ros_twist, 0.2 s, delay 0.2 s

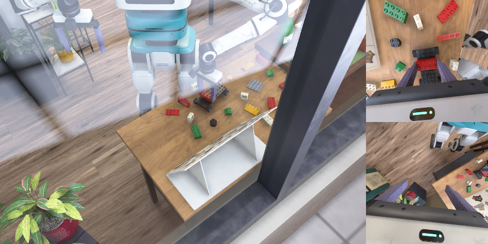R 376 -228 372, 0 0 -100, 0 100 0, 128. L 319 244 57, 0 0 -100, -59 -81 0, 63. Base. Camera 1321 274 1215, -59 -9 -81, -8 100 -5

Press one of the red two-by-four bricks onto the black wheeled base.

right_twist: {linear: {x: 0.000, y: 0.000, z: 0.000}, angular: {x: 0.00, y: 0.00, z: 0.00}}
right_gripper: {position: 0.128}
left_twist: {linear: {x: 0.000, y: 0.000, z: -0.014}, angular: {x: 0.00, y: 0.00, z: 0.00}}
left_gripper: {position: 0.053}
cmd_vel: {linear: {x: 0.000, y: 0.000}, angular: {z: 0.00}}
